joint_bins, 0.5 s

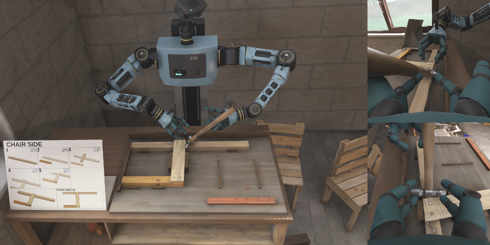R joints 48 49 -57 119 85 -51 59, 440 -10 121, 16 78 -60, 99 -13 9, 46, tips 19 -31 132, 19 31 131, -19 31 131, -19 -31 131. L joints 109 74 -139 120 -161 -37 -44, 416 112 158, 22 -97 -12, -98 -22 -5, 112, tips 19 91 117, 19 -92 115, -19 -19 131, -19 20 131. Torso joints 643. Base. Camera 1602 116 1083, -79 -8 -61, -6 100 -6

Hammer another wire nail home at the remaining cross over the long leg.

145 111 116 133 92 102 168 102 128 128 128 128 128 128 128 128 128 128 128 128 128 128 128 128 128 128 128 255 128 128 128 128 128 128 128 128 128 128 128 128 128 128 128 128
